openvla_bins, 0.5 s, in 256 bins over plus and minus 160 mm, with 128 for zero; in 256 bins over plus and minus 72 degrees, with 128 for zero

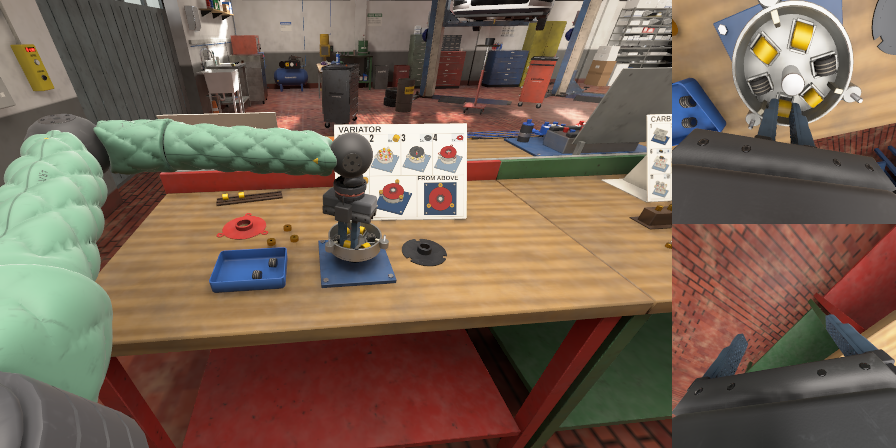R 788 159 268, 0 84 53, -86 -27 43, 110. L 30 40 704, 1 84 54, 91 22 -36, 17. Head 31 32. Camera 505, 0 -84 -54

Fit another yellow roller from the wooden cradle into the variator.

128 128 128 128 128 128 255 129 135 132 128 128 128 0 128 128
